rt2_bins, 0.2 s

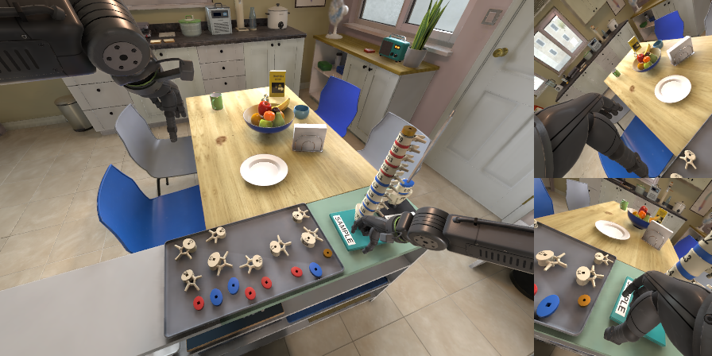R 411 -322 106, -9 28 -96, 100 3 -8, 37, tips 12 5 104, 12 73 105, 5 37 62, -8 34 56, -18 33 49. L 556 119 435, 0 0 -100, -100 0 0, 81, tips 13 10 103, 18 -89 104, 3 -90 105, -11 -90 102, -24 -88 86. Base. Head -8 44. Camera 134 -13 663, 71 -10 -70, -14 -99 0

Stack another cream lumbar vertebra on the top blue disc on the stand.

0 150 159 119 122 121 144 137 128 128 128 128 128 128 128 128 128 128 128 128 128 128 128 128 128 128 128 128 128 0 128 128 128 128 128 128 128 128 128 128 128 128 128 128 128 128 128 128 128 128
